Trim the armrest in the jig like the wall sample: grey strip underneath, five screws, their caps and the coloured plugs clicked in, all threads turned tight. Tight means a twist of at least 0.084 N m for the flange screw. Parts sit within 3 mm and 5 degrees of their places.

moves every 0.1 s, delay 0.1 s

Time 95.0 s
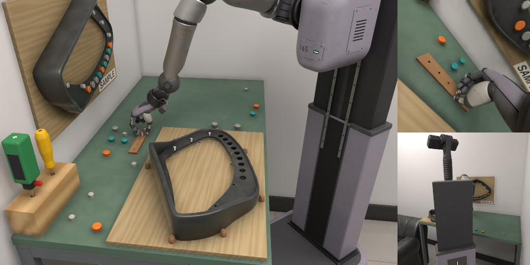C530 R451641503499600500401499513012t513528605i520552605m505551605r492534555e504530501

Rt500503499i500498499m500499499
Rr500500499
Rr500500498
R500499500
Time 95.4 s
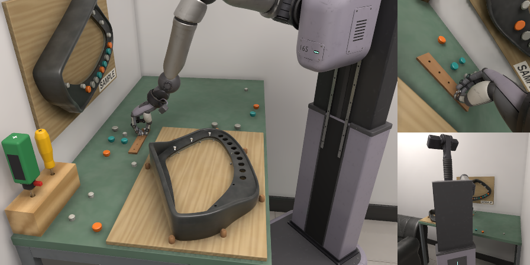C530 R452641503500600500401500513005t513531604i520548605m505548604r492534555e504530501

hold
Rr500500499
hold
hold
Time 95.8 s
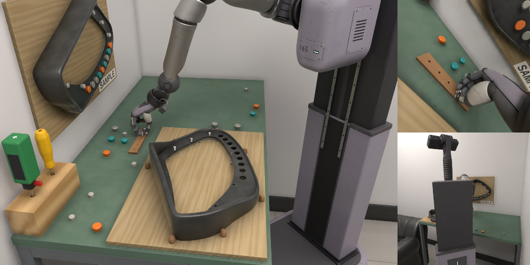C530 R452641503500600500401500513005t513531604i520549605m505548604r492534553e504529501

R501498499
R501496499
R501494499
R501493500
